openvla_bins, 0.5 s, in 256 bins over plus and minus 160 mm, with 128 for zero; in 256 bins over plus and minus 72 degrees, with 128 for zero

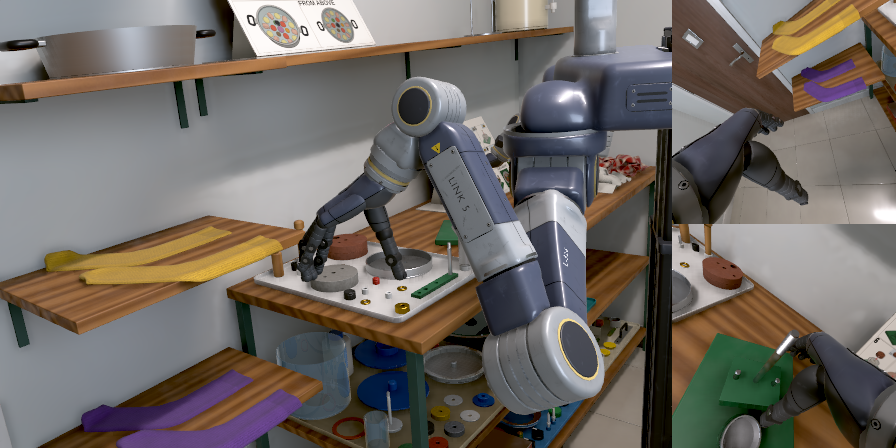R 409 -76 1819, -4 99 15, -85 -11 51, 96, tips 15 -11 123, 21 105 124, 4 104 126, -13 105 122, -28 100 105. L 27 60 821, 10 96 27, 93 1 -37, 96, tips 15 12 123, 21 -106 124, 4 -106 125, -13 -107 122, -28 -104 102. Base. Camera 567, -9 -96 -27

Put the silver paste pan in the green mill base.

126 115 124 128 127 128 204 128 141 129 128 117 129 128 118 128 128 118 128 128 123 131 128 128 128 128 128 128 255 128 128 128 128 128 128 128 128 128 128 128 128 128 128 128 128 128 128
